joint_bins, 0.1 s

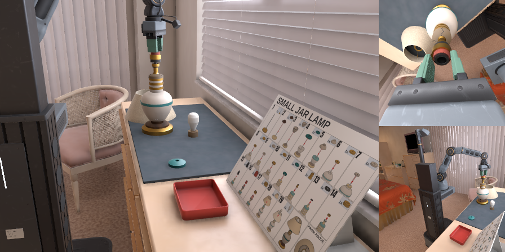R joints 68 22 86 0 72 -129, 240 -446 349, 0 0 -100, -87 49 0, 36. Torso joints 512. Base. Camera -1107 -350 498, 93 -16 -33, -17 -99 0

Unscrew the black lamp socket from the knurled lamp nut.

128 128 128 128 128 173 97 128 128 128 128
